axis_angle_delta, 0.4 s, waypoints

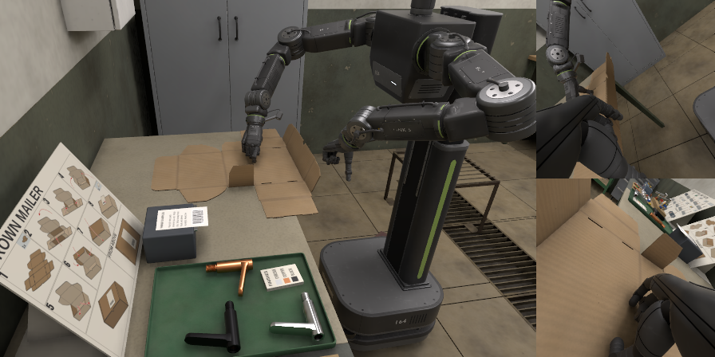R 522 -46 801, 0 -1 -100, 33 94 -1, 29, tips 13 11 91, 13 67 91, 5 37 62, -9 34 55, -18 32 50. L 327 202 882, 1 0 -100, -24 97 0, 61, tips 13 10 103, 13 -89 104, 5 -37 62, -8 -34 56, -17 -33 50. Base. Camera 704 1085 1398, -17 -85 -51, -98 18 2

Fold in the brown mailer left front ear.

right position: -0.3 -0.2 -1.4; rotation: -0.72 0.59 0.37 1.1; gripper: 3.7; thumb: -0.1 -0.4 -0.1; index: -0.1 1.1 0.4; middle: 0.0 0.0 0.0; ring: 0.0 0.0 0.0; little: 0.0 0.0 0.0
left position: 0.0 0.9 -4.2; rotation: -0.01 0.11 -0.99 3.1; thumb: 0.0 0.0 0.0; index: 0.0 0.0 0.0; middle: 0.0 0.0 -0.1; ring: 0.0 -0.1 0.0; little: 0.0 0.0 0.0
base: 0.0 0.0 0.0
